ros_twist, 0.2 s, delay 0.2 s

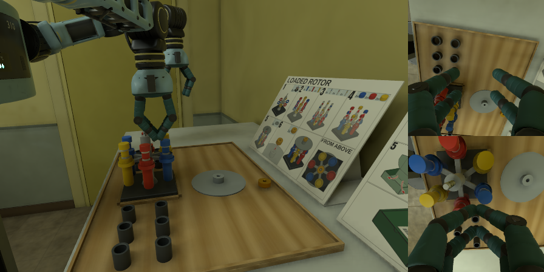R 445 -139 170, 1 0 -100, 100 -4 1, 0, tips 19 -5 131, 19 6 131, -19 6 131, -19 -5 131. L 517 128 228, 0 0 -100, 99 14 0, 44, tips 18 30 131, 19 -30 131, -19 -30 131, -19 30 131. Base. Camera 449 -638 301, 19 94 -28, 98 -21 -3

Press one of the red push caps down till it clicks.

right_twist: {linear: {x: -0.034, y: -0.018, z: -0.031}, angular: {x: -0.01, y: 0.02, z: -0.31}}
right_gripper: {position: 0.000}
right_thumb: {thumb_x: 0.000, thumb_y: -0.014, thumb_z: 0.010}
right_index: {index_x: 0.000, index_y: 0.019, index_z: 0.013}
right_middle: {middle_x: 0.000, middle_y: 0.018, middle_z: 0.014}
right_ring: {ring_x: 0.000, ring_y: -0.019, ring_z: 0.015}
left_twist: {linear: {x: 0.000, y: 0.000, z: 0.000}, angular: {x: 0.00, y: 0.00, z: 0.00}}
left_gripper: {position: 0.044}
left_thumb: {thumb_x: 0.000, thumb_y: 0.000, thumb_z: 0.000}
left_index: {index_x: 0.000, index_y: 0.000, index_z: 0.000}
left_middle: {middle_x: 0.000, middle_y: 0.000, middle_z: 0.000}
left_ring: {ring_x: 0.000, ring_y: 0.000, ring_z: 0.000}
cmd_vel: {linear: {x: 0.000, y: 0.000}, angular: {z: 0.00}}
